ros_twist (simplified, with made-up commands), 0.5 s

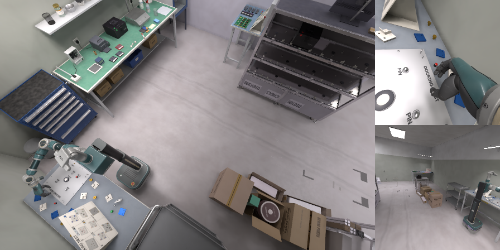R 509 -329 951, -9 9 -99, 71 71 0, 37, tips 14 21 124, 24 72 125, 7 73 126, -10 40 66, -22 39 59. Base. Camera -127 846 2585, -36 -21 -91, -51 86 1

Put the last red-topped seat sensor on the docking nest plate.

twist: {linear: {x: 0.145, y: 0.150, z: -0.024}, angular: {x: -0.14, y: -0.13, z: 0.01}}
gripper: {position: 0.037}
thumb: {thumb_x: 0.000, thumb_y: 0.000, thumb_z: 0.000}
index: {index_x: 0.000, index_y: 0.000, index_z: 0.000}
middle: {middle_x: 0.000, middle_y: 0.000, middle_z: 0.000}
ring: {ring_x: 0.000, ring_y: 0.000, ring_z: 0.000}
little: {little_x: 0.000, little_y: 0.000, little_z: 0.000}
cmd_vel: {linear: {x: 0.000, y: 0.000}, angular: {z: 0.000}}
